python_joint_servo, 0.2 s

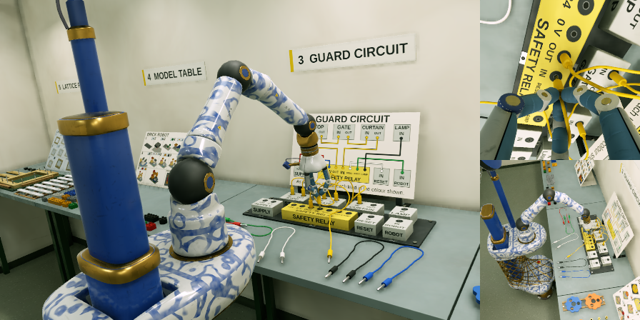R joints -12 43 -20 91 19 40 -8, 613 -22 853, 16 -2 -99, 98 -14 16, 5, tips 0 -10 145, 9 5 145, -9 5 145. Torso joints 500. Base. Camera -553 -697 1322, 73 64 -24, 63 -77 -12
arm.servo_j([-0.212, 0.744, -0.351, 1.589, 0.339, 0.700, -0.137])
arm.gripper.move(0.005)
arm.move_thumb(0.000, -0.010, 0.145)
arm.move_index(0.009, 0.005, 0.145)
arm.move_middle(-0.009, 0.005, 0.145)
torso.move(0.500)
base.move(0.000, 0.000, 0.000)

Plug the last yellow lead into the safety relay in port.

arm.servo_j([-0.210, 0.751, -0.347, 1.596, 0.342, 0.687, -0.140])
arm.gripper.move(0.000)
arm.move_thumb(0.000, -0.004, 0.142)
arm.move_index(0.002, 0.001, 0.141)
arm.move_middle(-0.002, 0.001, 0.141)
